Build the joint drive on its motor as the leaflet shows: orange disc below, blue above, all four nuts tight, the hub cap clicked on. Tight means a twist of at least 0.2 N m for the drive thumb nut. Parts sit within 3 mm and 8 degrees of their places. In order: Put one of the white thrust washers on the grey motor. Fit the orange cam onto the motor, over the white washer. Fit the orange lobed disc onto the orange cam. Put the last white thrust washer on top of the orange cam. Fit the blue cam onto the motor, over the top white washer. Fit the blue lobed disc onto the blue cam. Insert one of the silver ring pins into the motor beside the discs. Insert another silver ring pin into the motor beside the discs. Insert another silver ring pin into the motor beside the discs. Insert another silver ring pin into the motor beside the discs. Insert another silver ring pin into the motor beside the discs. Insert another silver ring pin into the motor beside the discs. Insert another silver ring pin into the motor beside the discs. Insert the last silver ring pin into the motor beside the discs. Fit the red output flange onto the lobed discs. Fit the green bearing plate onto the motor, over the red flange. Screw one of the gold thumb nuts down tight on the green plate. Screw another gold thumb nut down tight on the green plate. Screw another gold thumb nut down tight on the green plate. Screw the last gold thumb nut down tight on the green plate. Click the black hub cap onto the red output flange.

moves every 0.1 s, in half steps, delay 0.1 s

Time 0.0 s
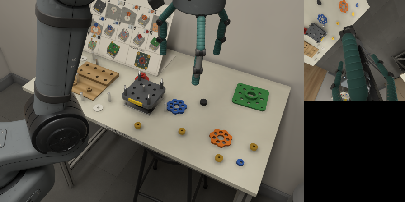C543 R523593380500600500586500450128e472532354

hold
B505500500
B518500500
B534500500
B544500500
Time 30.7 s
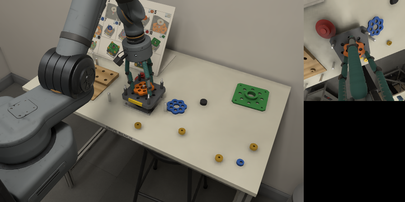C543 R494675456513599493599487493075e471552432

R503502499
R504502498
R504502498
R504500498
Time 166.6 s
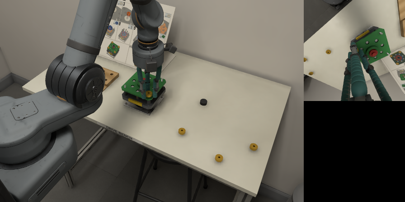C543 R498667439500600500400500508031e481544412

R500500500500384500500
R500500500500384500500
R500500500500384500500
R500500500500384500500
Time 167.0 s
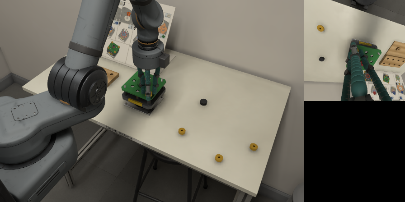C543 R498667439500600500423500437031e481544411

R500500500500384500500
R500500500500384500500
R500500500499384502500
R500500500499384502500
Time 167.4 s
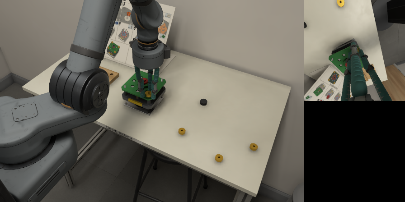C543 R498667439500600500499500400031e482545409

R500502500500384500500
R500502500500384500500
R500500500500384500500
R500500500500384500500
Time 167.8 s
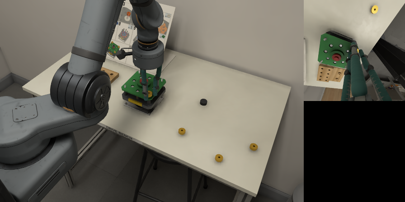C543 R498668439500600500583500444031e482545408

R500500500500384500500
R500500500500384500500
R500500500500384500500
R500500500500384500500
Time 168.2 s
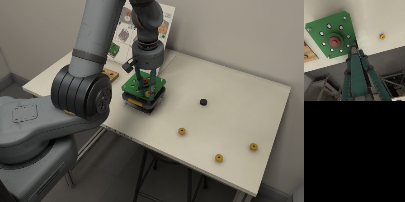C543 R498668439500600500599500516031e482546407

R500500500500384500500
R501500498500384500500
R500500500500384500500
R500500500500384500500
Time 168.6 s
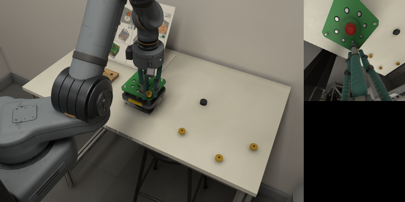C543 R498667439500600500541500591031e483546406

R500500500498392499487
R500500500498434499500
R500500500500476500500
hold
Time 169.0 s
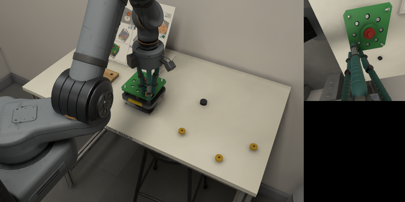C543 R498668439500600500490500600025e483547406

hold
hold
R500500500500508500504
R500500500500548500500
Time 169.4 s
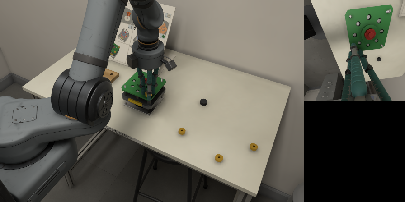C543 R498668439500600500491500600024e483547406

R500500500500592500500e501504498
R500500500500614500500
R500500500500616500500
R500500500500616500500
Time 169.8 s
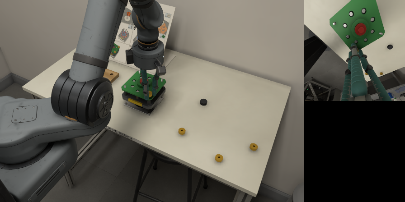C543 R498668439500600500555500583024e483547406

R500500500500616500500
R500500500502616501500
R500500500502616501500
R500500500500616500500
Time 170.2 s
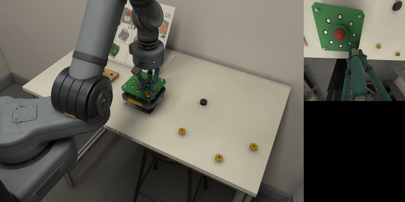C543 R498668439500600500599500511024e483546407

R500500500500616500500
R500500500502616501500
R500500500502616501500
R500500500500616500500
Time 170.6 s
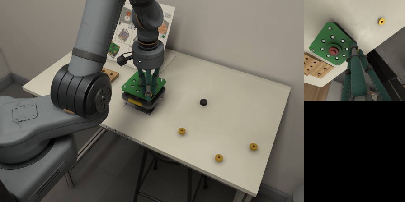C543 R498668439500600500572500431024e482545408

R500500500500616500500
R500500500502616501500
R500500500502616501500
R500500500500616500500
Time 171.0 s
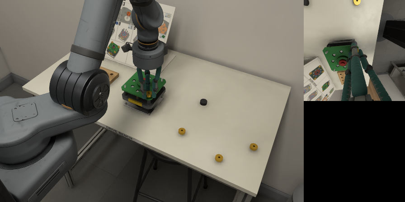C543 R498668439500600500483500401024e482544410

R500500500500616500500e499500502
R500500500500616500500
R500500500500616500500
R500500500500616500500
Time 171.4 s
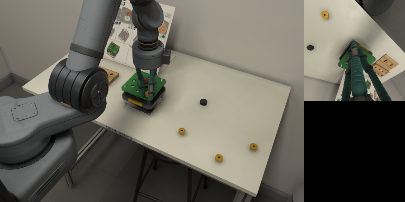C543 R498668439500600500414500450024e481544411

R502500501500616500500
R502500501500616500500
R502500501502608501500
R502500501500568500500
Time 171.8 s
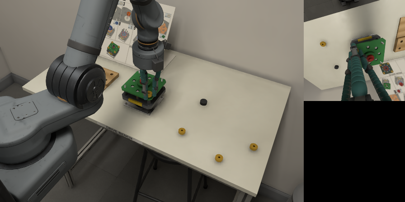C543 R498668439500600500403500523024e481543413

R502500501500524500500
hold
hold
R502498501500498500510
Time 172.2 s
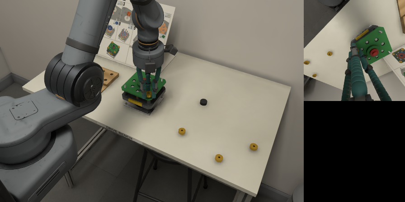C543 R498668439500600500409500542024e480543413

R502498501500500500507
R500500500
hold
R498500499500490500500
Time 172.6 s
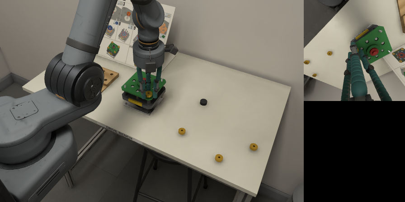C543 R498668439500600500409500542031e480543413

R500500500500450500500
R500500500500408500500
R500500500500388500500
R500500500500384500500
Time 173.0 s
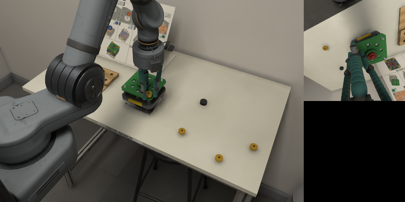C543 R498668439500600500401500486031e481544412

R500500500500384500500
R500500500500384500500
R500500500500384500500
R500500500502384501500
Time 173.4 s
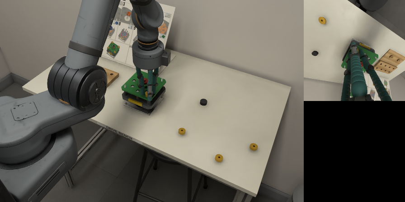C543 R498668439500600500438500421031e481544411

R501500498502384501500e508506484
R501500498500384500500
R500500500500384500500
R499502502500386500500
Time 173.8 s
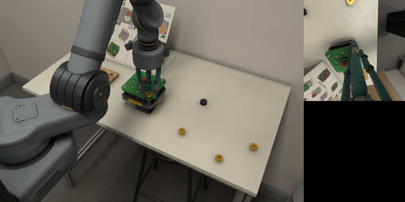C543 R498668439500600500521500402031e482545409

R500502500500386500500
R500500500500384500500
R500498500500384500500
R500500500500384500500
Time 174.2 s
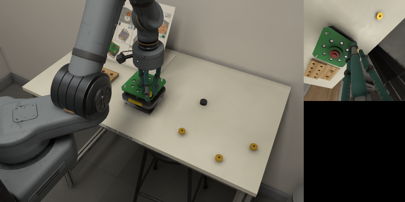C543 R498668439500600500588500453031e482546408

R500500500500384500500
R500500500500384500500
R500500500498384499500
R500502500498384499500
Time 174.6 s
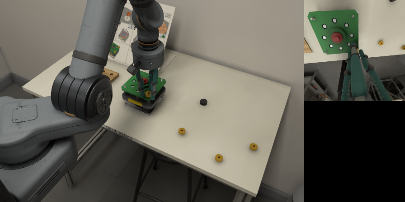C543 R498668439500600500588500547031e483546407

R500502500500384500500
R500500500500384500500
R500498500500384500500
R500500500500392500487
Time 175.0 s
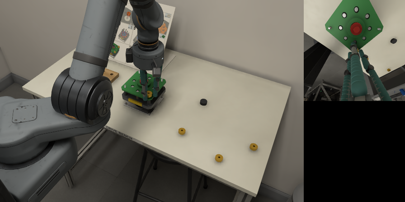C543 R498668439500600500531500595031e483547406

R500500500500432500500
hold
R500500500
R500500500500500500500
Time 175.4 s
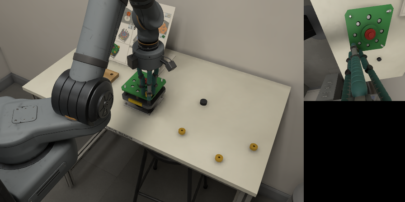C543 R498668439500600500491500600025e483547406

hold
R500500500500508500500
R500500500500550500500
R500500500500592500500
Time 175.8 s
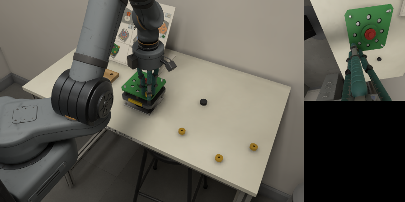C543 R498668439500600500506500600024e483547406

R500500500500612500500e501502498
R500500500500616500500
R500500500500616500500
R500500500500616500500
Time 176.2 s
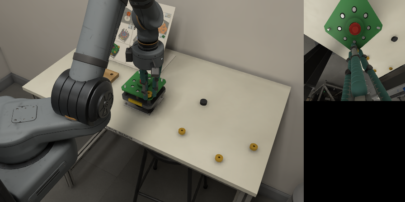C543 R498668439500600500572500569024e483547406

R500500500502616501500
R500500500502616501500
R500500500500616500500
R500500500500616500500
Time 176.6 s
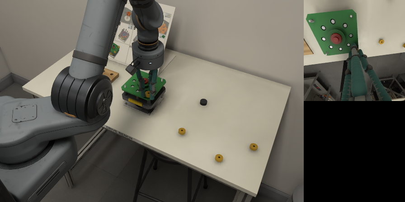C543 R498668439500600500599500490024e483546408

R500500500502616501500
R500500500502616501500
R500500500500616500500
R500500500500616500500
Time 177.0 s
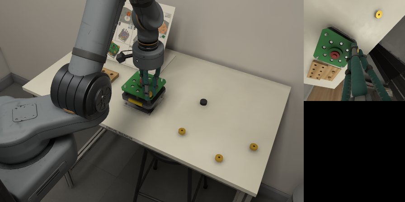C543 R498668439500600500556500417024e482545409

R500500500500616500500
R500500500500616500500
R500500500500616500500
R500500500502616501500
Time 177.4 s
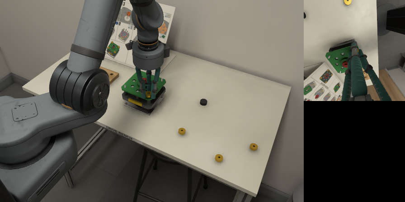C543 R498668439500600500472500404024e482545411

R500500500502616501500
R500500500500616500500e498500499
R500500500500616500500
R500498500500616500500
